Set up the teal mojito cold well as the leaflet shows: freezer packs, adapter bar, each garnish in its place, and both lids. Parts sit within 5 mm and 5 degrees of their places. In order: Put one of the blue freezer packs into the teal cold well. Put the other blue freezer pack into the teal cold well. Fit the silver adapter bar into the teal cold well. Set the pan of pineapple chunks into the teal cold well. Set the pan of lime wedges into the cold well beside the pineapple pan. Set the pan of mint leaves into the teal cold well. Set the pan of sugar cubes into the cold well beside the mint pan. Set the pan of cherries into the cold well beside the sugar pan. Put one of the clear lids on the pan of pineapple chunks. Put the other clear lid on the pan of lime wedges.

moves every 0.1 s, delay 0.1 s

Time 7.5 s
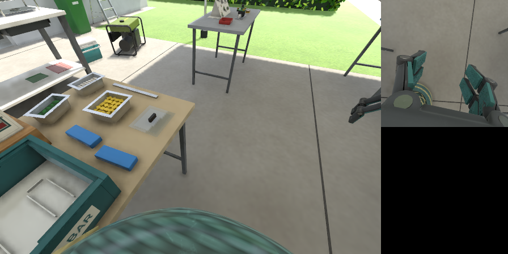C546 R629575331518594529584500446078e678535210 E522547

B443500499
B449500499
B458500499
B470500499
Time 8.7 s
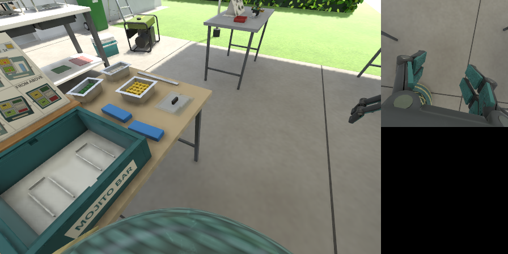C546 R629575331518594529584500446078e678535211 E522547

B501500555
R499499502 B501500560
B500500565
B500500570
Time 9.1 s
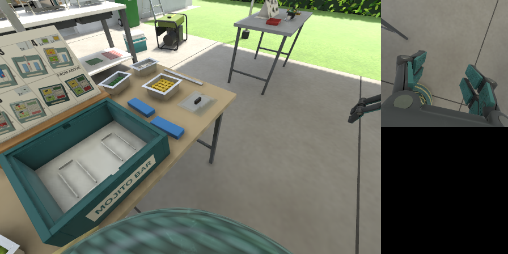C546 R629575332518594529584500446078e678535211 E522547

R498500500 B500500574
B500500578
B500500581
R499499500 B500500582
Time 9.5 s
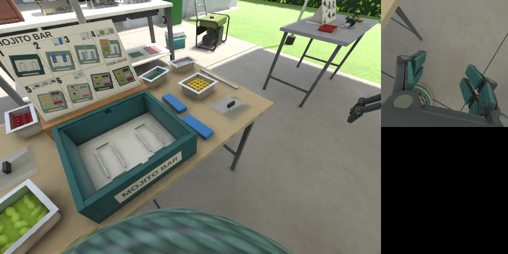C546 R629575332518594529584500446078e678535217 E522547

B500500582
B500500582
B500500581
B500500580
